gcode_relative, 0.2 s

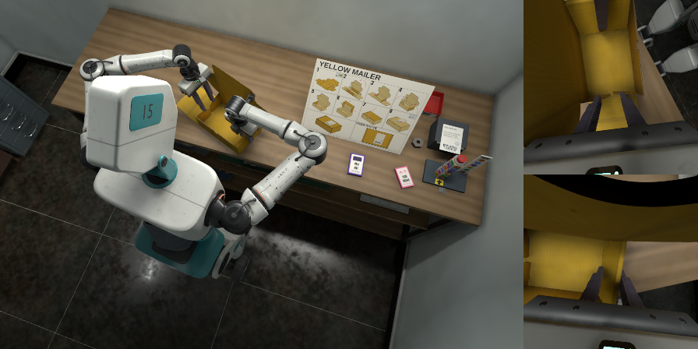R 412 -79 837, 9 -3 -100, -26 -97 0, 35. L 469 124 878, -5 -19 -98, -97 25 0, 45. Base. Camera -85 -419 2035, 29 17 -94, 41 -91 -4

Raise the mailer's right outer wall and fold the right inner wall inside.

T1 G91 G1 X-0.7 Y-2.9 Z-5.4 A-0.3 B-0.2 C0.2 S0.0
T2 G91 G1 X0.7 Y0.1 Z-0.2 A0.0 B0.0 C0.0 S45.3
